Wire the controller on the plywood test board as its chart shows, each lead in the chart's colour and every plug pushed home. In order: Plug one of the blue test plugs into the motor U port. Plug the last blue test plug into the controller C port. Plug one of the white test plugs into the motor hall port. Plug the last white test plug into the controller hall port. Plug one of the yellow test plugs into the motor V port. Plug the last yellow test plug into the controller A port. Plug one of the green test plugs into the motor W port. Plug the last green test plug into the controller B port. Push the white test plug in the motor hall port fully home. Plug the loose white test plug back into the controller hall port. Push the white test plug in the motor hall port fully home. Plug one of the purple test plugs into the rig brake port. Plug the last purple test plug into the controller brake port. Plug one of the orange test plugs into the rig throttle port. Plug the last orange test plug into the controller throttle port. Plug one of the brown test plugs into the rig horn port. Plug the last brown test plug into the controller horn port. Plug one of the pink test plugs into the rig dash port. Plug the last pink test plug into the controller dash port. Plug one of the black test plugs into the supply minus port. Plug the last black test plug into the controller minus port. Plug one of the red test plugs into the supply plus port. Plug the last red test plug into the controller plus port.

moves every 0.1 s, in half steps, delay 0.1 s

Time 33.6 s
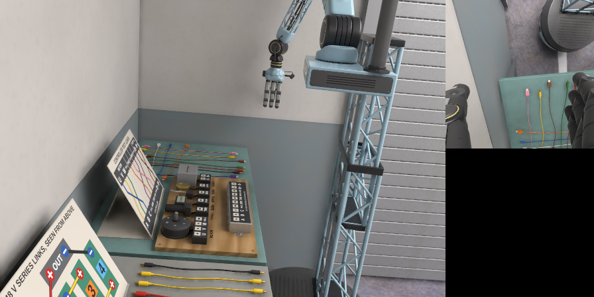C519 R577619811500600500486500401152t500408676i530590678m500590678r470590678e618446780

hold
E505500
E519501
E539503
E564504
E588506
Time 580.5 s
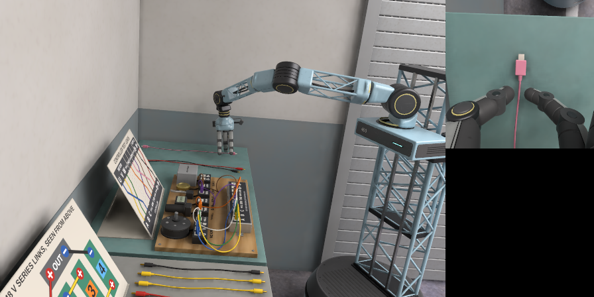C519 R522690806514599500497500400013t500480676i530623658m500517678r470624657e579574723

R500514500m500496500
R500504500t500504499i500500499m500493498r500499501
Rt500509497i500497503m500485494r500494505
Rt500512495i500493506m500481491r500493506
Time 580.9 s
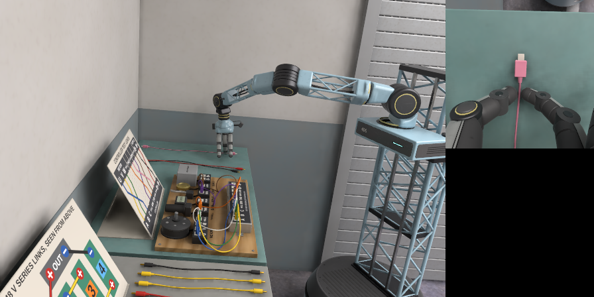C519 R522692807514599500497500400003t500484675i530622660m500511677r470624657e579577724

Rt500509497i500492506m500488495r500492506
R506500498t500498501i500505495m500507503r500505496
R531500498i500507494
R562500498t500497501i500509492
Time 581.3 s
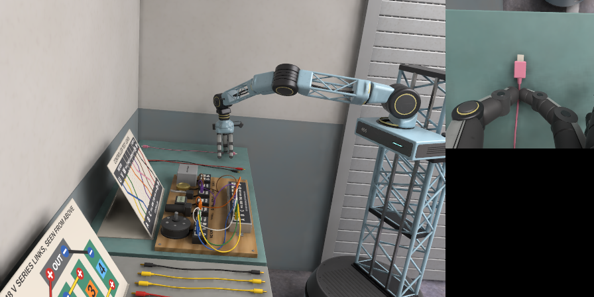C519 R523693806513599500497500400000t500487675i530618663m500508676r470621660e579577723

R593500499500498500500t500497501r500502498
R612502502499494498500t500497502e506444469
R620502502t500498502e509444477
R622504501499498498500e509450485
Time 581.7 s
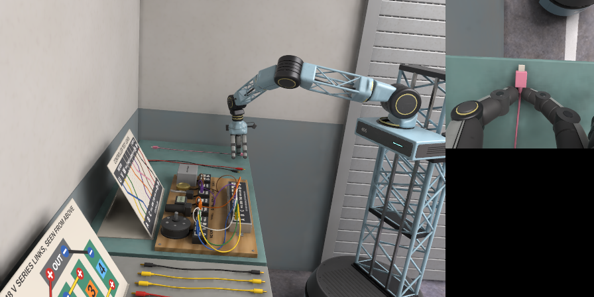C519 R543692806513599500500500400003t500486675i530624657m500512678r470624657e580567717

R620510502
R616514501
R594510502t500499500
R566500501t500500499
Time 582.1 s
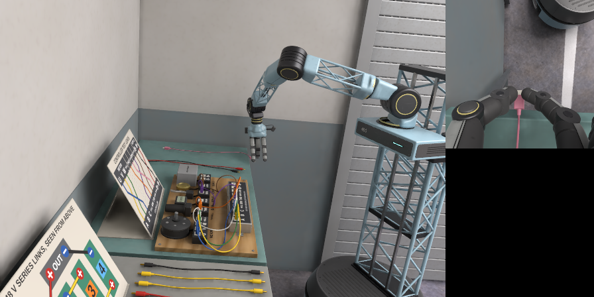C519 R569694806513599500500500400005t500485677i530624657m500513678r470625657e581557715

R535498501
R513500501t500501500
R500500500
hold
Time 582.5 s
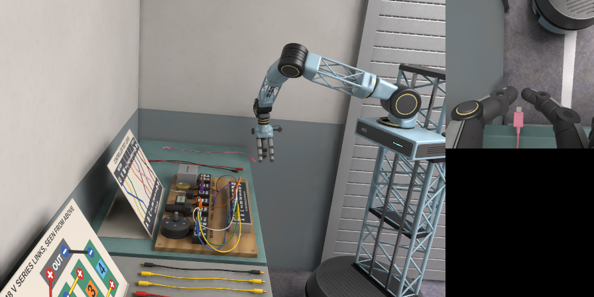C519 R575695806513599500500500400004t500485676i530624657m500513678r470625657e582554716

hold
hold
R479496499499498498500t500496500m500503500
R459492500497496497500t500493500m500507500
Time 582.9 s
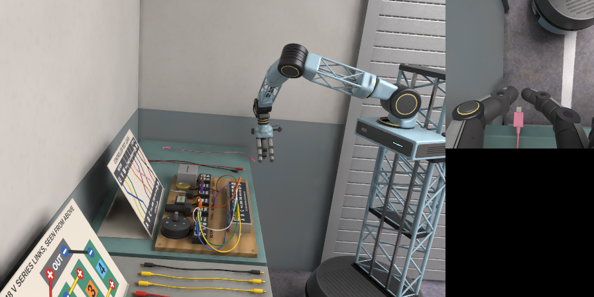C519 R575694806514599500500500400004t500485676i530624657m500513678r470625657e582555716

R444490498495496497500t500490500m500510500
R438492500495496497500t500490500m500510500
R440502499495496497500
R450514497496496499500
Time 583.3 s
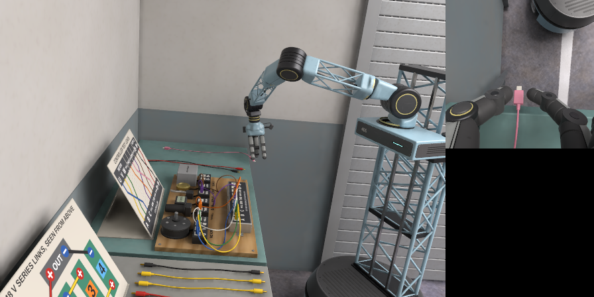C519 R563692806517599497504496400023t500476676i530624657m500523678r470625657e581559716

R475528498
R496532499
R504522499500500500500
hold
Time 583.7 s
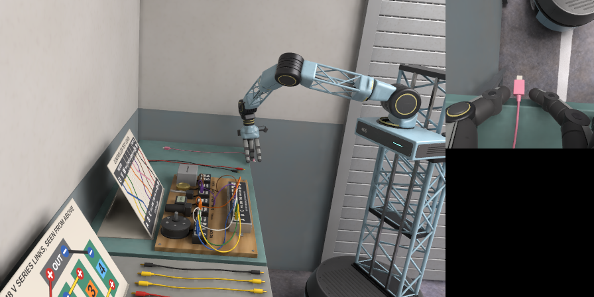C519 R558698806517598496505495400028t500473676i530624657m500525678r470625657e580565718

hold
hold
Rt500503500m500499500
R498498499t500506500m500495500
hold
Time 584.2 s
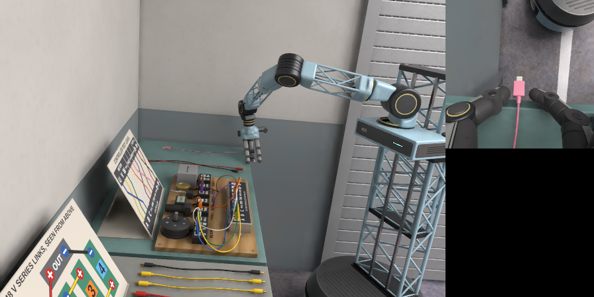C519 R558698806517598496505495400028t500473676i530624657m500525678r470625657e580565718

Rt500506500m500495500
Rt500506500m500495500
Rt500506500m500495500
Rt500502499m500499499
